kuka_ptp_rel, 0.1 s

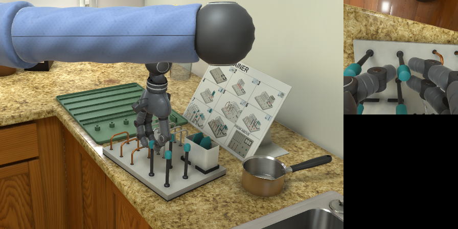R joints 118 72 -128 132 -73 -1 71, 520 -418 144, 2 6 -100, 23 97 6, 16, tips 0 -19 177, 15 20 178, -15 20 178. Torso joints 843. Base. Camera -488 -1189 839, 74 52 -43, 59 -81 4

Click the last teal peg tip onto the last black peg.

PTP_REL {A1 0.03, A2 -0.19, A3 0.02, A4 0.07, A5 -0.12, A6 -0.07, A7 0.25}
GRIP(19.0)
